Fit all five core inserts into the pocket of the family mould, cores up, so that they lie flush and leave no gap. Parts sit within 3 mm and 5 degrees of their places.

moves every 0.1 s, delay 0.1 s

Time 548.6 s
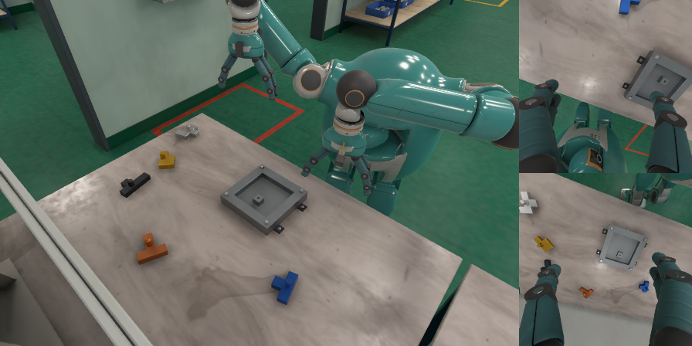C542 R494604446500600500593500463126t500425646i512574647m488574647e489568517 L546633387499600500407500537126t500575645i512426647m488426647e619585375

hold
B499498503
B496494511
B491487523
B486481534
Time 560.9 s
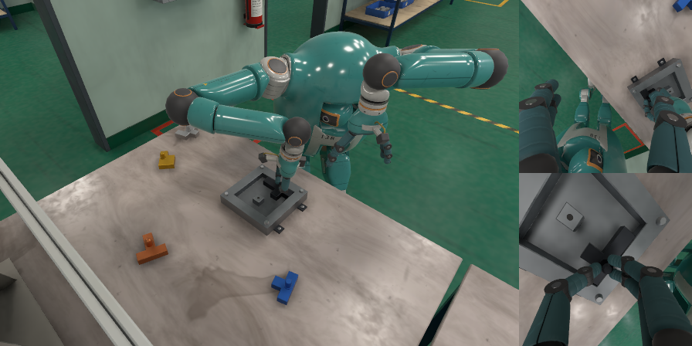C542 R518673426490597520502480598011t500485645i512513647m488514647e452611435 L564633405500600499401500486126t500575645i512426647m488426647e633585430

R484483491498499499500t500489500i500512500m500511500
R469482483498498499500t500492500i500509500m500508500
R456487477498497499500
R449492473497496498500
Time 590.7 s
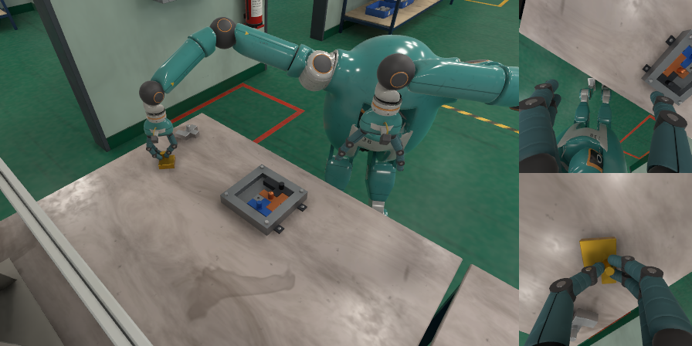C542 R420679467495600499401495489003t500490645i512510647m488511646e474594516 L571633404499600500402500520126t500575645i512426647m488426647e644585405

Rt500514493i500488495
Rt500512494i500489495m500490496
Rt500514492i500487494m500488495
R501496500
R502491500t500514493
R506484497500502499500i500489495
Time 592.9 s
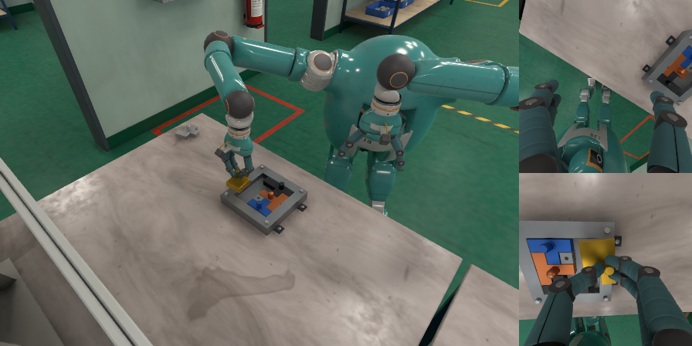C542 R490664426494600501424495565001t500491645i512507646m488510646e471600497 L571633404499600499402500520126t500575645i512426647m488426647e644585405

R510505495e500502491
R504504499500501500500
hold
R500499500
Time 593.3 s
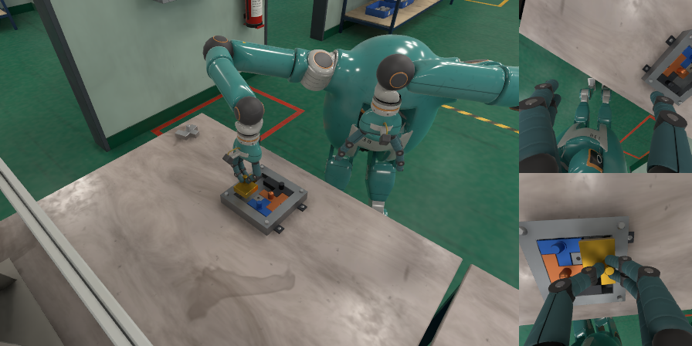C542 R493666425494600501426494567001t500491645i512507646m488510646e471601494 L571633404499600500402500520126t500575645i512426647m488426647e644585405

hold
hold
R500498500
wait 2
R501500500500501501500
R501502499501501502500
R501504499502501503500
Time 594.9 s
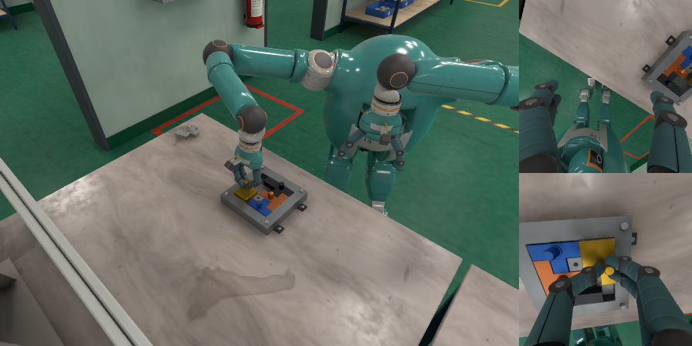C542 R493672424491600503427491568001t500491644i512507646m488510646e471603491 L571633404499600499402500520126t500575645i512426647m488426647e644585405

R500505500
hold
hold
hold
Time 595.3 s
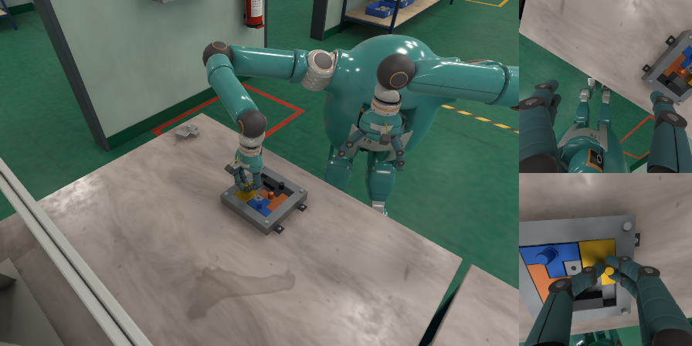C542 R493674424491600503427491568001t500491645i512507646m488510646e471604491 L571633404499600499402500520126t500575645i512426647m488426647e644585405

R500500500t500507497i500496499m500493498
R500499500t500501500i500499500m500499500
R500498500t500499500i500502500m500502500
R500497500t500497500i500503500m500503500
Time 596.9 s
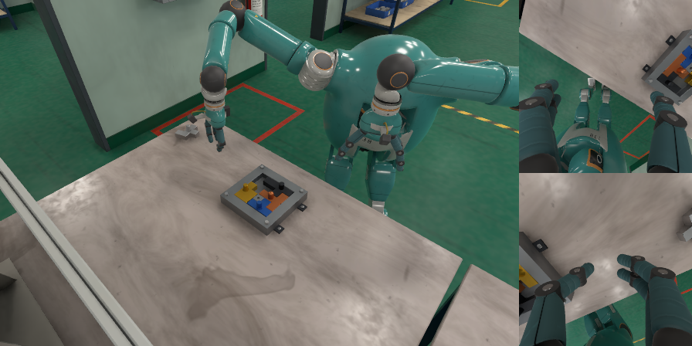C542 R464662468495600507464492593033t500475645i512525647m488525647e484584534 L571632404499600499402499520126t500575645i512426647m488426647e644584405

R465504552501516499500
R464504553501516500500
R465506553501515500500e513498517
R466507552501515500500e509501514
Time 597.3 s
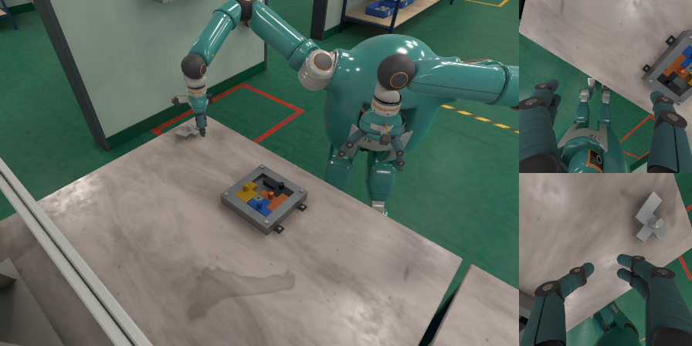C542 R451664487498600509484491598033t500475645i512525647m488525647e490581541 L571633404499600500402499520126t500575645i512426647m488426647e644585405

R471508545500513500500e505502509
R476508537500511500500e503502505
R484508523501507500500e500503501
R491507513501504500500
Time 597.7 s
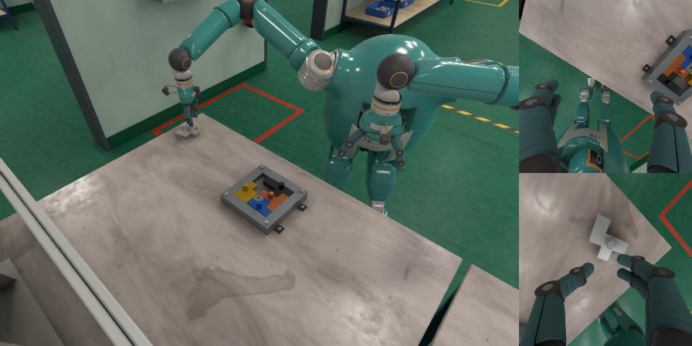C542 R439668506501600509503491600033t500475645i512525647m488525647e492583545 L571633405499600500402500520126t500575645i512426647m488426647e644585405

R497504505
hold
hold
hold
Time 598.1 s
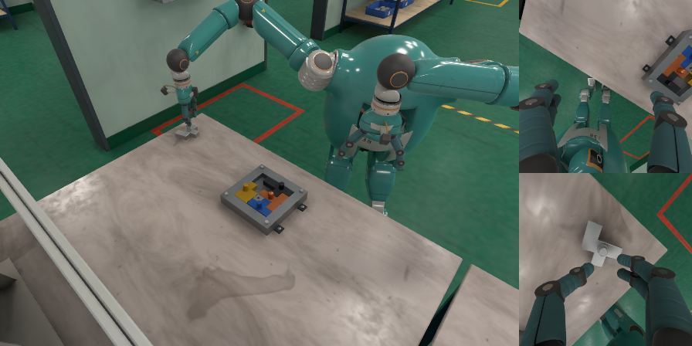C542 R438669507501600509504491599033t500475645i512525647m488525647e492583545 L571633404499600499402499520126t500575645i512426647m488426647e644585405

hold
R496505499t500505500i500494500m500495500
R493510498500499501500
R493515498t500505500i500494500m500495500
R494517499t500505500i500494500m500495500
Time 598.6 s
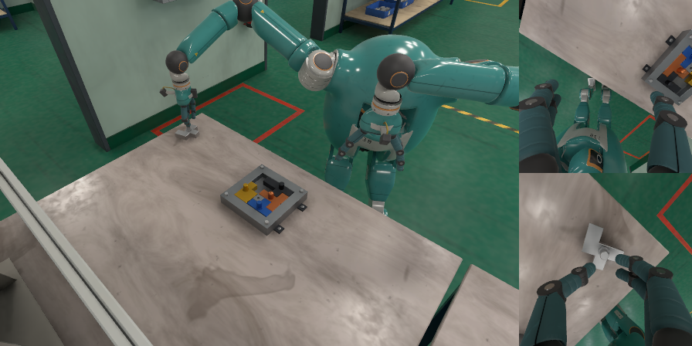C542 R437671507500600509503491600026t500478645i512521647m488521647e491584544 L571633405499600499402499520126t500575645i512426647m488426647e644585405

R496514499t500505500i500494500m500495500
R498509500t500505500i500494500m500495500
R499505500t500505500i500494500m500495500
Rt500505500i500494499m500495500
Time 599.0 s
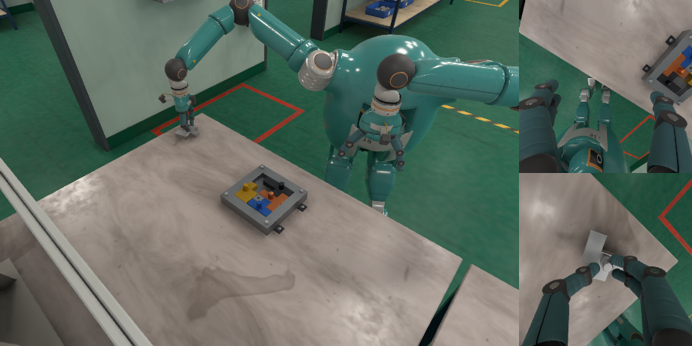C542 R435677507500600509503491600012t500485645i512513647m488515647e488585542 L571633404499600500402500520126t500575645i512426647m488426647e644585405

Rt500505500i500494499m500495500
Rt500505500i500499499m500495500
Rt500504498i500496498m500497498
Rt500510495i500490496m500492496
Rt500513493i500487495m500490495
Ri500488495m500491496
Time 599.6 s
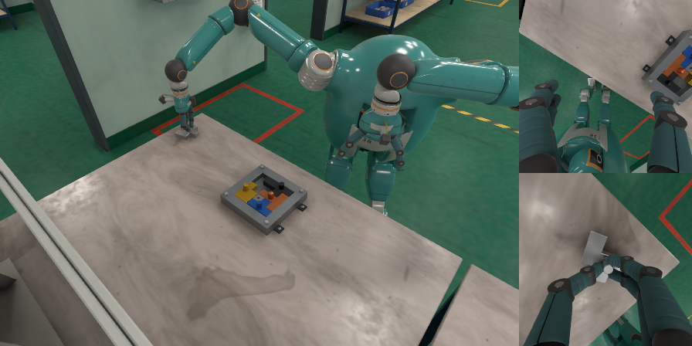C542 R435678506500600509503491600003t500490645i512509646m488510646e488585542 L571633404499600499402500520126t500575645i512426647m488426647e644585405

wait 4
R500498500
hold
hold
R500494500
R501490499
R505483495500503500500
R510478490500507500500t500513494m500490497
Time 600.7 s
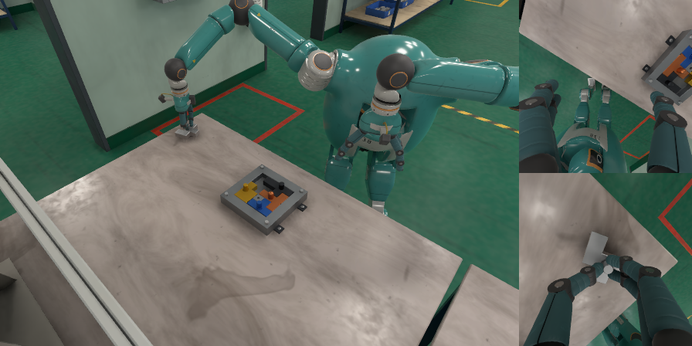C542 R435675506500600509504491599003t500490645i512509646m488510646e489584542 L571633404499600499402500520126t500575645i512426647m488426647e644585405

R518475480500514500500t500515493i500488495m500489496e506494503
R526477471499520500500t500517492i500486494m500487495
R532481464499524500500t500517491m500487494
R536485461500527500500t500518491m500486494
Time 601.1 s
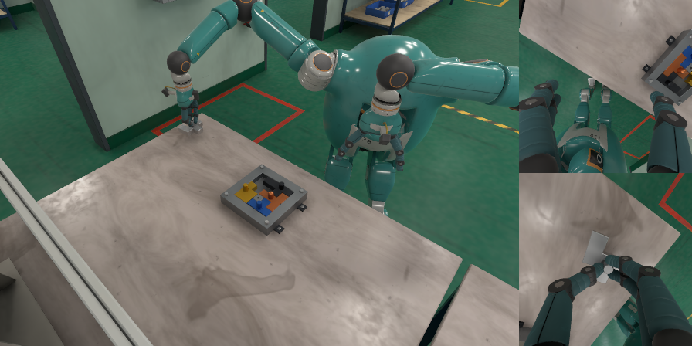C542 R442667498502600509522491597002t500490645i512508646m488510646e491582543 L571633405500600499402500520126t500575645i512426647m488426647e644585405

R538488459500529500500e496495490
R538490458499530500500
R538491458499530500500
R538492459499530499500
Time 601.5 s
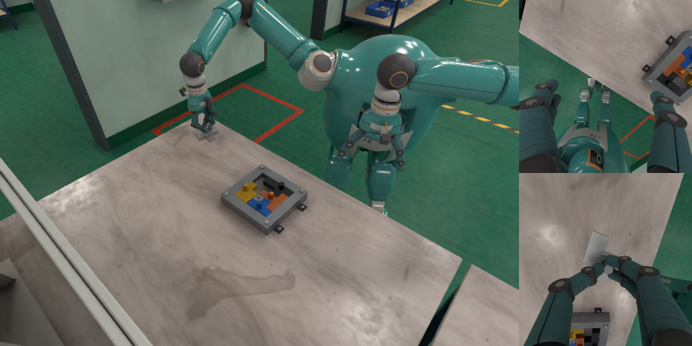C542 R458662481504600508559491580001t500490645i512507646m488510646e490579539 L571632404499600499402500520126t500575645i512426647m488426647e644585405

R539492458499530499500
R539493458500530500500e487506480
R538494458500530500500e484510477
R539495457499530500500e483513474
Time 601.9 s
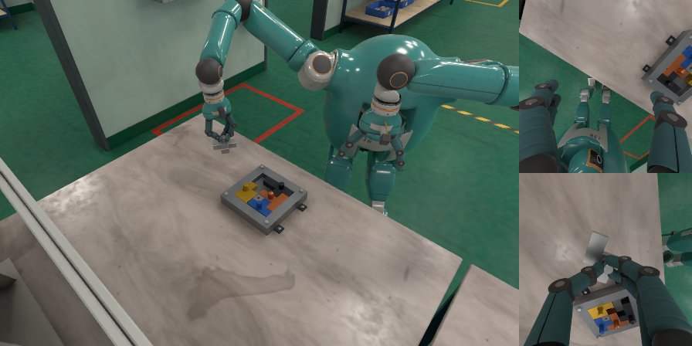C542 R477659461508600505590491542001t500490645i512507646m488510646e484581528 L571633404499600499402500520126t500575645i512426647m488426647e644585405

R539497458499530500500
R539499459500530499500
R538500459500530499500
R537503460500529499500
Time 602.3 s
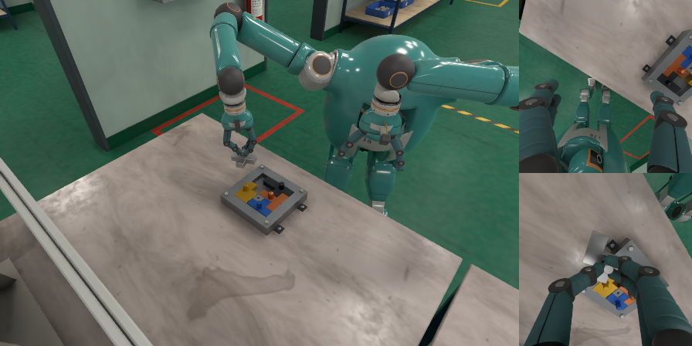C542 R493658443509600501600491500001t500490645i512507646m488510646e475589513 L571633404499600499402500520126t500575645i512426647m488426647e644585405

R530509468500523500500
R521514478500517500500
R511514489499509500500
R504511497499503500500i500488495m500485493
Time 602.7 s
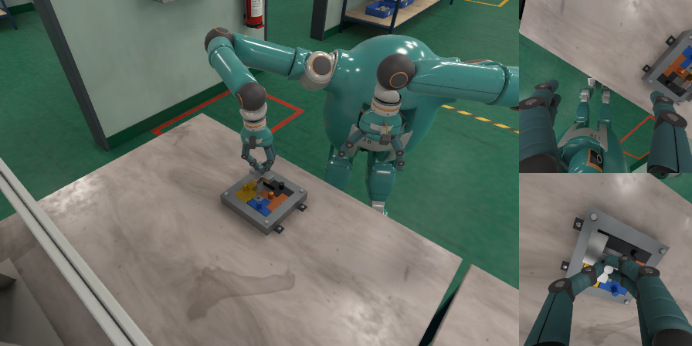C542 R504663431509600499595491470001t500491645i512507646m488510646e471600501 L571633404499600499402500520126t500575645i512426647m488426647e644585405

R500505500500501500500
hold
hold
hold
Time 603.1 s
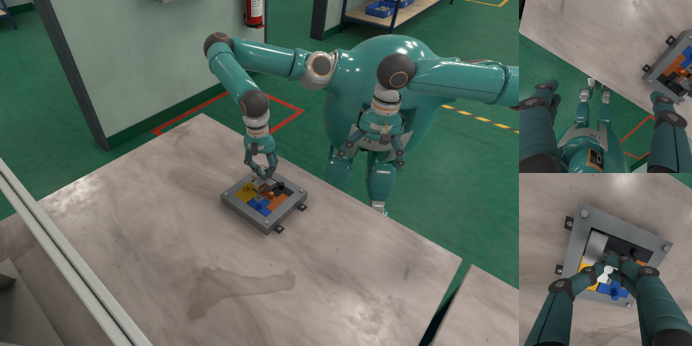C542 R505665430509600498595491469001t500491645i512507646m488510646e471600500 L571633404499600499402500520126t500575645i512426647m488426647e644585405

hold
R500500501500499501500
R500502501501499502500
R500504502501499503500
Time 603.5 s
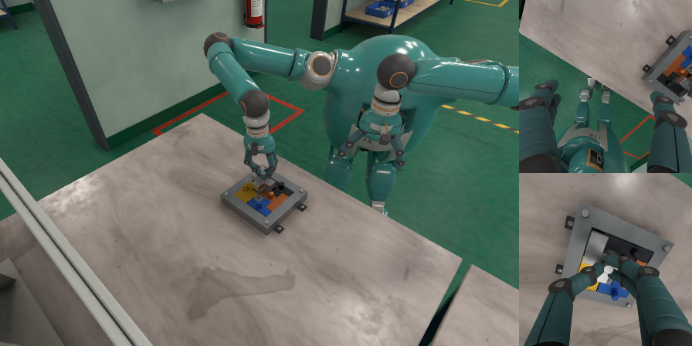C542 R504666431507600499595493470001t500490645i512507646m488510646e471601500 L571633404499600500402500520126t500575645i512426647m488426647e644585405

R500504501501499502500
R500503501
R500503500
R500504500
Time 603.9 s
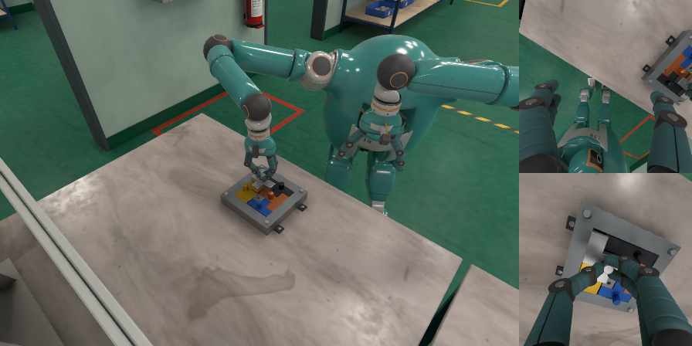C542 R504668431506600500595494471001t500490645i512507646m488510646e470602499 L571633404499600500402500520126t500575645i512426647m488426647e644585405

R501506500
R500508500
R500510500
R500507500
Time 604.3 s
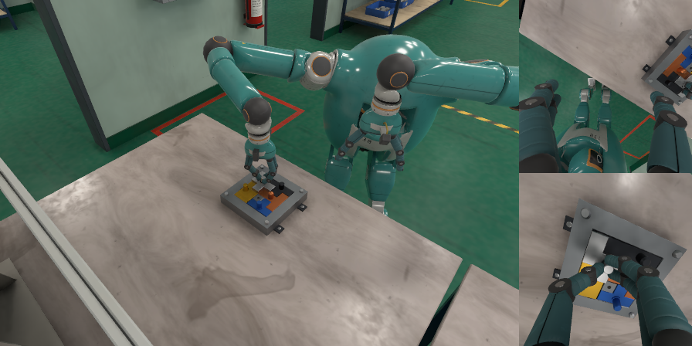C542 R504672431506600500595494471001t500490645i512507646m488510646e470603499 L571633404499600500402500520126t500575645i512426647m488426647e644585405

R500504500
R500501500
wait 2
R500501500t500509496i500494498m500492497
R500500500t500499500i500499500m500499500
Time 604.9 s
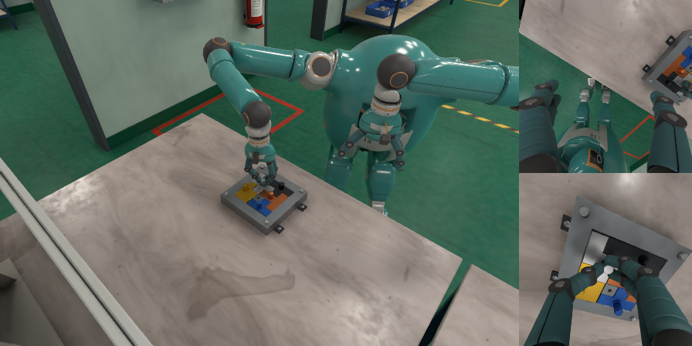C542 R504673431506600500595494471002t500489645i512507646m488511647e470603498 L571633405499600499402499520126t500575645i512426647m488426647e644585405

R500499500t500499500i500502500m500502500
R500498500t500498500i500503500m500503500
R500494500t500497500i500504500m500504500
R500488500t500492500i500511500m500507500
R500479501t500488500i500517499m500513499
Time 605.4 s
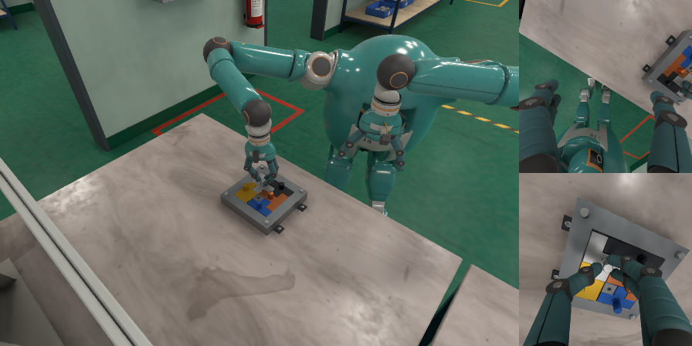C542 R504671431506600500595494471012t500485645i512513647m488516647e470603499 L571633404499600500402500520126t500575645i512426647m488426647e644585405

R501470502i500513500m500509500
R504462505i500507500m500505500
R506459508i500501500
R506462509t500499500
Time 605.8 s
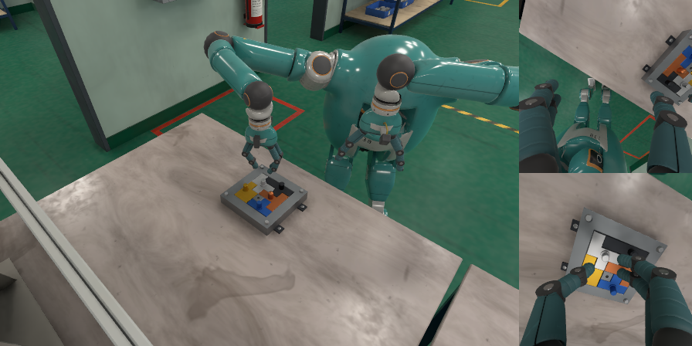C542 R506656433505600499595495471032t500475645i512525646m488524647e471598501 L571633404499600500402500520126t500575645i512426647m488426647e644585405

R505469508
R503479505
R501488502
R500494500
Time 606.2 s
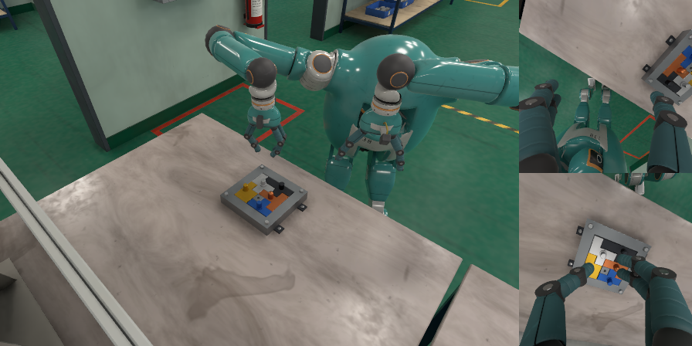C542 R507646435505600500595495471032t500475645i512524646m488524647e472596503 L571633404499600500402500520126t500575645i512426647m488426647e644585405

hold
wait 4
R500501500
hold
hold
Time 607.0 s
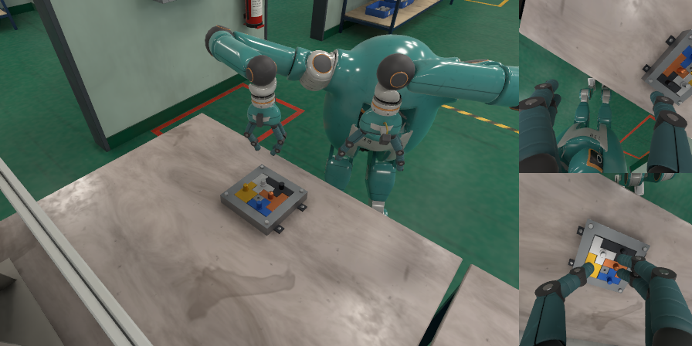C542 R507646435505600500595495471032t500475645i512524646m488524647e472596503 L571633404499600499402500520126t500575645i512426647m488426647e644585405

hold
hold
hold
hold
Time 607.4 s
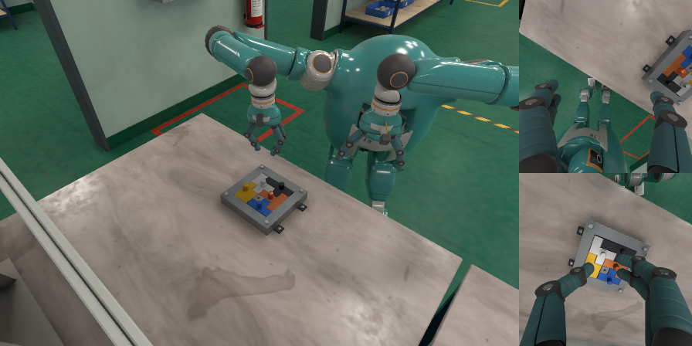C542 R507646435505600500595495471032t500475645i512524646m488524647e472596503 L571633404499600499402500520126t500575645i512426647m488426647e644585405

hold
hold
hold
hold
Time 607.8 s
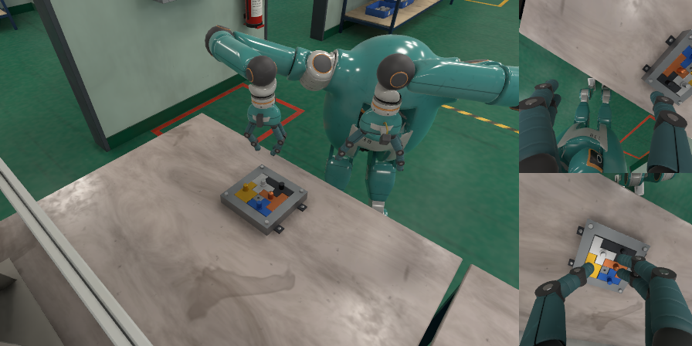C542 R507646435505600500595495471032t500475645i512524646m488524647e472596503 L571633404499600499402500520126t500575645i512426647m488426647e644585405

done
